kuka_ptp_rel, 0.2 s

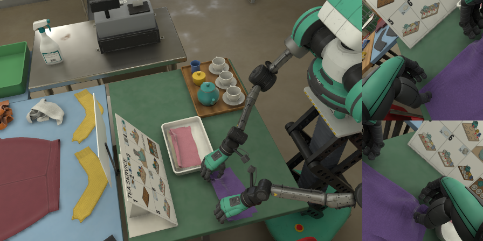R joints 41 8 -64 75 8 -59 56, 530 65 25, 5 8 -100, 99 15 6, 31, tips 15 24 124, 21 70 125, 4 69 126, -13 70 121, -28 72 109. L joints 29 49 -48 93 34 -42 34, 528 234 27, 6 -6 -100, -98 16 -7, 30, tips 15 -24 124, 21 -69 125, 4 -69 125, -12 -70 122, -28 -72 109. Torso joints 342. Base. Camera 759 861 1282, -10 -67 -73, -97 22 -7

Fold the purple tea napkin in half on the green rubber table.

R: PTP_REL {A1 0.28, A2 -0.19, A3 0.12, A4 -0.42, A5 0.25, A6 0.10, A7 -0.25}
L: PTP_REL {A1 0.40, A2 -0.20, A3 -0.05, A4 -0.37, A5 0.34, A6 -0.10, A7 -0.35}
L: GRIP(30.2)
